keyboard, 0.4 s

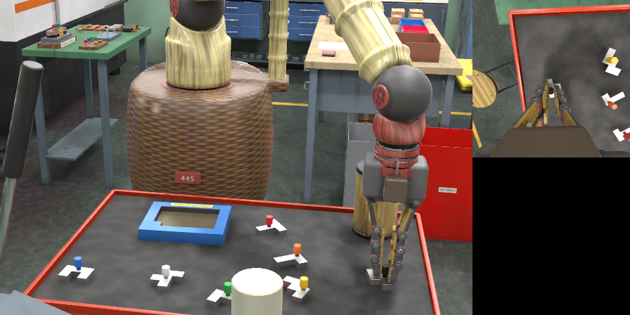R 240 527 918, 0 100 0, -99 0 16, 10. Camera 559, 0 35 94, 100 -1 0

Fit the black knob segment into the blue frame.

> a1 r3 w2 x10
